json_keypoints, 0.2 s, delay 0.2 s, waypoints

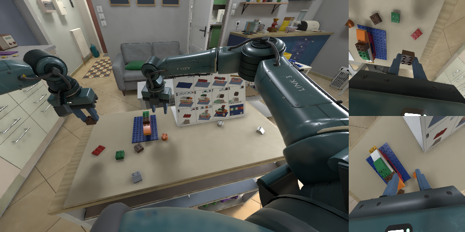R 557 -150 152, 16 -9 -98, -55 -83 -1, 45. L 554 118 198, 20 -6 -98, 24 97 -1, 30. Base. Head -23 40. Camera 107 -33 504, 70 -30 -64, -39 -92 0
{"right": {"points": [537.6, -138.7, 269.8, 575.0, -122.4, 152.3, 539.1, -176.7, 151.4]}, "left": {"points": [529.6, 124.8, 315.3, 559.7, 142.4, 197.7, 547.7, 93.7, 198.1]}, "base": [0.0, 0.0, 0.000], "head": [-0.400, 0.701]}

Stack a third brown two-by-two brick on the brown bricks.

{"right": {"points": [522.9, -224.0, 258.6, 560.5, -221.0, 140.1, 505.2, -255.3, 139.5]}, "left": {"points": [539.2, 37.3, 297.5, 566.0, 40.3, 180.1, 561.2, 20.9, 180.3]}, "base": [0.1, -0.1, 0.001], "head": [-0.393, 0.700]}
